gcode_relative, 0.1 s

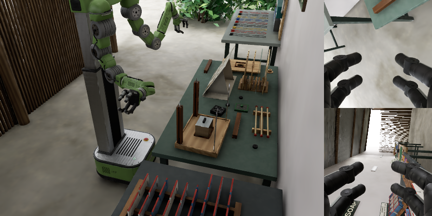R 373 -597 360, -12 -98 14, -6 -14 -99, 38, tips 18 -27 146, 18 26 146, -18 27 146, -18 -27 146. L 327 666 353, 27 51 -82, -39 -72 -57, 46, tips 19 31 147, 18 -31 147, -18 -31 147, -18 31 147. Base. Camera 965 -1645 1085, -29 79 -54, 94 33 -4

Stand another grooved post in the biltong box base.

T1 G91 G1 X3.1 Y-1.6 Z-4.3 A3.0 B-6.2 C-1.5 S37.7
T2 G91 G1 X0.0 Y0.0 Z0.0 A0.0 B0.0 C0.0 S46.3
